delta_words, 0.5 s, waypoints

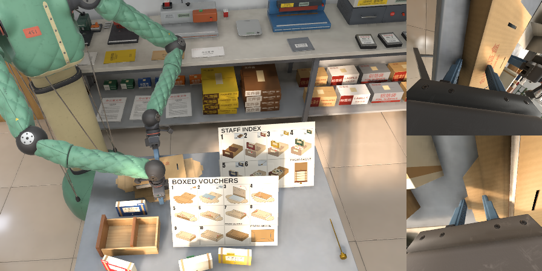R -260 1359 945, -1 100 5, -16 -5 99, 37. L -291 1339 1149, 10 77 -63, 12 -64 -76, 55. Base. Camera 1372, -4 72 70, 100 5 0

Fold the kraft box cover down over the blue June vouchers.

R right 1 near 6 tipaway 0 close 1 L down 1 tipaway 0 close 1 B500500500
